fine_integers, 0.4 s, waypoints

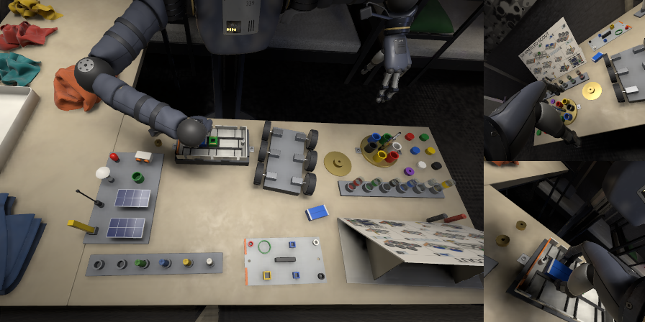R 413 -204 58, -1 -1 -100, -98 20 0, 32, tips 15 23 124, 24 70 125, 7 70 125, -10 43 56, -22 42 51. L 429 354 253, 0 0 -100, -100 0 0, 96, tips 15 12 123, 23 -106 124, 6 -106 125, -10 -40 68, -22 -39 61. Base. Camera 864 -182 744, -44 15 -89, 20 98 6
41310,-20441,5816,19833,-24267,6,3181,1498,2319,12386,2374,6979,12497,668,7021,12540,-995,4316,5592,-2193,4200,5070,42903,35376,25283,22212,-22210,-2,9600,1511,1233,12298,2317,-10556,12428,593,-10619,12530,-991,-3970,6765,-2162,-3900,6090,0,0,0

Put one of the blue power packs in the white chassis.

41322,-20434,5906,19835,-24269,17,3673,1493,2009,12394,2391,7290,12488,673,7327,12528,-1019,4260,5574,-2140,4159,5099,47100,32547,23396,22318,-22107,11,6827,1519,-680,12425,2386,-8428,12558,588,-8720,12531,-1014,-3973,6594,-2064,-3894,5962,0,0,-1
